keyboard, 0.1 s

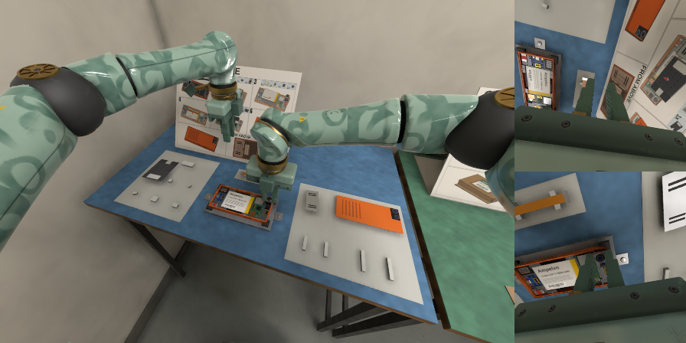R 33 416 307, 0 100 0, 95 0 -31, 16. L -85 330 471, -1 100 -1, 31 1 95, 19. Base. Head 8 46. Camera 456, 0 72 70, 100 0 0

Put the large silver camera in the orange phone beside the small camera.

R> f1 x3
